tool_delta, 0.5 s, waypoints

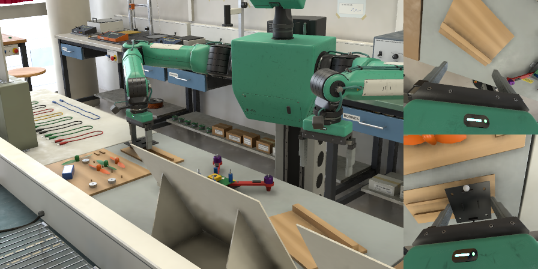R -248 642 1757, 0 100 0, -64 0 77, 91. L 292 508 1172, 0 100 0, -79 0 61, 110. Base. Camera 680, -1 33 94, 100 4 0

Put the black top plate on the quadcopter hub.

R508428440500499500490 L499499500500500500500 B500500500
